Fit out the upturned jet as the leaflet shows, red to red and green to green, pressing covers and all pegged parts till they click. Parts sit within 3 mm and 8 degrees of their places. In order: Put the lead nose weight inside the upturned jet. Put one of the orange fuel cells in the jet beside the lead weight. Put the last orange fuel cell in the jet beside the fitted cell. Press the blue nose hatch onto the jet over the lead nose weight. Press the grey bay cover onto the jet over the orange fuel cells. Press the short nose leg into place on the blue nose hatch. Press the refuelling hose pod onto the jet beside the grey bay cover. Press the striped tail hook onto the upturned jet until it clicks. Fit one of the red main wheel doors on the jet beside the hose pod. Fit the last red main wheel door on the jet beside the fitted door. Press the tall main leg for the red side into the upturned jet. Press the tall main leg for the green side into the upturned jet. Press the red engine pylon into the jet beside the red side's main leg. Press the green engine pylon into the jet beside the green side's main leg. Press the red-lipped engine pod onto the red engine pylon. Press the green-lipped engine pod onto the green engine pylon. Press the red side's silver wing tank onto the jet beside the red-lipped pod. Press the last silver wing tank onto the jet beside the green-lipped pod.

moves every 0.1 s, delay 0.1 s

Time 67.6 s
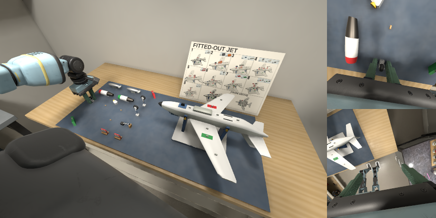C547 R603539258501600500587500451110e627519194 L402624382500600500462500408018e381549310 E529546

hold
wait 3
L500497500
L500494500
L500491500
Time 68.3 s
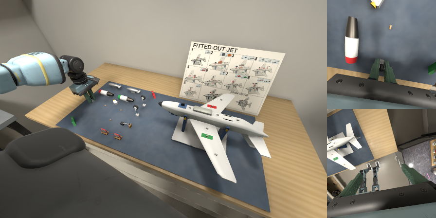C547 R603539258501600500587500451110e627519194 L402624382500600500462500408013e381549310 E529546

L502487500
L508480497
L516473493
L529469489e496491497
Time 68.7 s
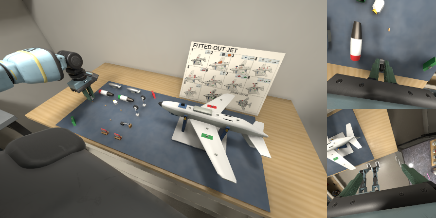C547 R603539258501600500587500451110e627519194 L403618381500600500462500408013e380548309 E529546

L542468485e500490500
L549470482e502491504
L552473480
L554475479
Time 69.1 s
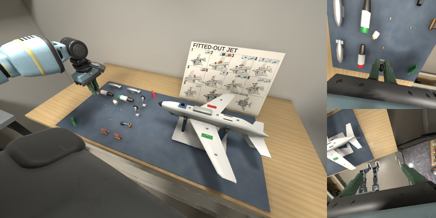C547 R603539258501600500587500451110e627519194 L420604375500600501462501407013e380544308 E529546

L555477480
L556479480
L556481479e523487517
L556482479e527483518
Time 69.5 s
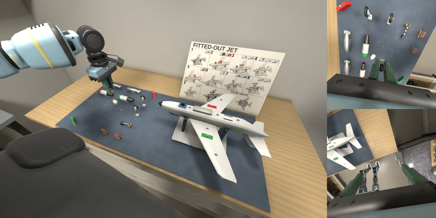C547 R603538258501600500587500451110e627519194 L444593365500600501462501407013e386540314 E529546

L556482479
L556484478
L557485479
L558487479e542485517
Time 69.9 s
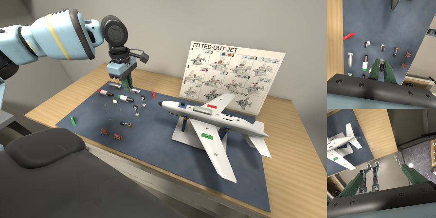C547 R603538258501600500587500451110e627519194 L469585355500600501462500407013e399534322 E529546

L557488479500500500500e544483514
L557489478e547486512
L557491478e550490510
L557494479e550492507
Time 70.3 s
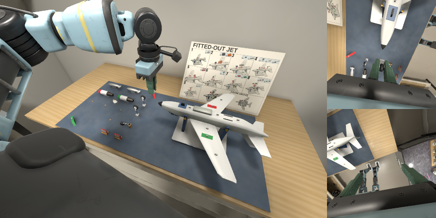C547 R603538258501600500587500451110e627519194 L494580346499600501462500407013e419527328 E529546

L555497480e550491503
L548501482
L539506485
L528512490
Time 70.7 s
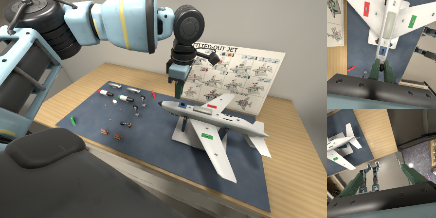C547 R603538258501600500587500451110e627519194 L518578336499600501462500407013e441524330 E529546

L518515494
L509514497
L502512499
L500507500
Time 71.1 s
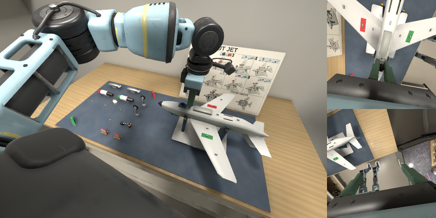C547 R603538258501600500587500451110e627519194 L527584333500600501462500407013e450526330 E529546

hold
hold
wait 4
L499501500
L499502500
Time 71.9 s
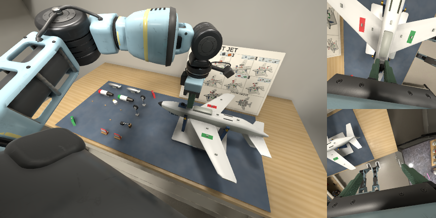C547 R603538258501600500587500451110e627519194 L527586333500600501462500407013e450527330 E529546

L499503500
L500504500
L500504500
L500504500
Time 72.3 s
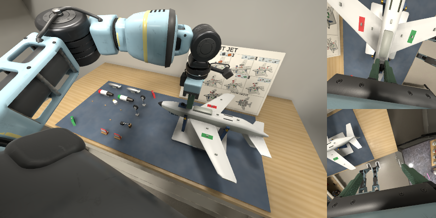C547 R603538258501600500587500451110e627519194 L527587333500600501462501407013e449528330 E529546

L500504500
L500503500
L500502500
hold
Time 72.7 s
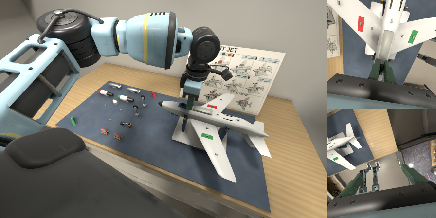C547 R603538258501600500587500451110e627519194 L527588333500600501462501407013e450529330 E529546

hold
L500505500
L500507500
L500510500
L500512500
hold
L500510500e502501500
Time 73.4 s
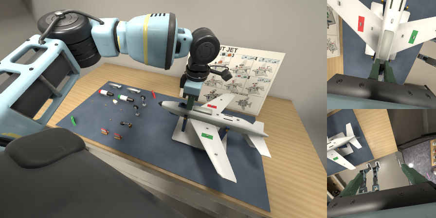C547 R603538258501600500587500451110e628519194 L527589333501600501462501407014e450529331 E529546

L500506500e502497499
L500502500e501500500
L500499500e501500500
L500497500
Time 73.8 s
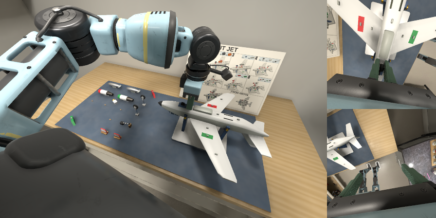C547 R603538258501600500587500451110e627519194 L527588333500600501462501407013e450528330 E529546

hold
hold
hold
L500497500500500500511
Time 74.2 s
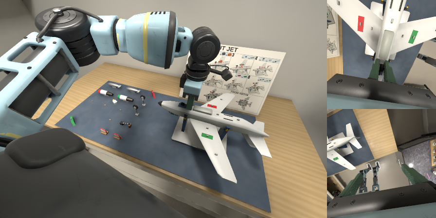C547 R603538258501600500587500451110e627519194 L527588333500600500462500407013e449528330 E529546

hold
hold
hold
hold
hold
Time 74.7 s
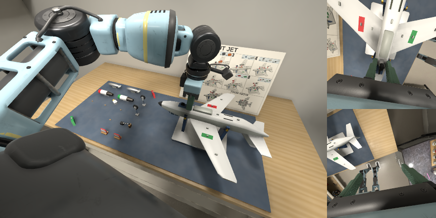C547 R603538258501600500587500451110e627519194 L527588333500600501462501407024e449527330 E529546

L500493500
L500485500
L499480500
L497480501
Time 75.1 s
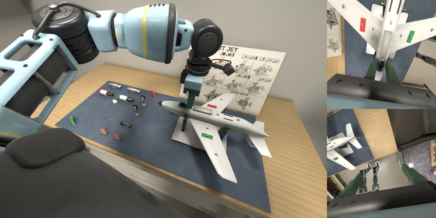C547 R603538258501600500587500451110e627519194 L527583333500600501462501407024e449526330 E529546

L488484506
L478491511500497500500e481493500
L466499516500488500500
L458503519500478500500
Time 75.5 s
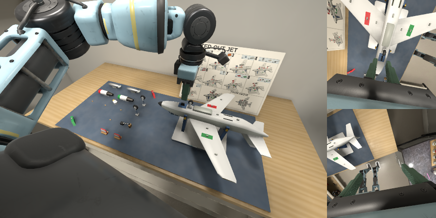C547 R603538258501600500587500451110e627519194 L520578337500600501466501406024e444524329 E529546

L457507520499470501500
L460507519500464501500
L463508518500462500500e469503496
L463509518500462500500e469501494
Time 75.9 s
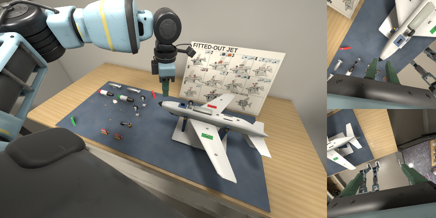C547 R603539258501600500587500451110e627519194 L502581345500600501514501401024e428526329 E529546

L463510518500462500500
L463510518500462500500
L463512517499462501500
L464512517500462501500
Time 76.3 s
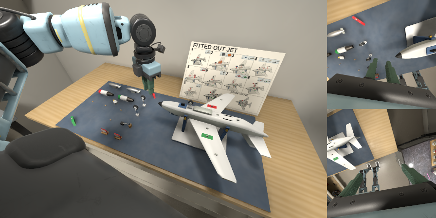C547 R603539258501600500587500451110e627519194 L485585354500600500567500426024e414528327 E529546

L464513517500462500500e475507491
L464514517500462500500e478505491
L464514517500462500500e479507491
L464515517500462500500e481510492
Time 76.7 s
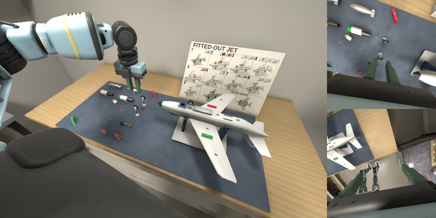C547 R603538258501600500587500451110e627519194 L469591361500600500597500476024e403531323 E529546

L465516517500463500500e483509492
L465517517500462501500e486508493
L465519517500462501500e487508493
L466520517500463500500
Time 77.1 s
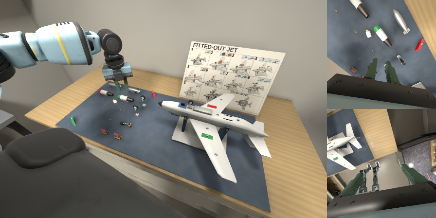C547 R603538258501600500587500451110e627519194 L453598369500600500594500534024e396535320 E529546

L466524516500469500500
L467527515500477500500
L474527512501488500500
L483524509501496501500
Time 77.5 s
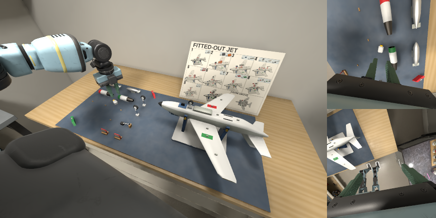C547 R603538258501600500587500451110e627519194 L439609376500600499572500569024e391540317 E529546

L491518505
L497512502
L499507500
hold
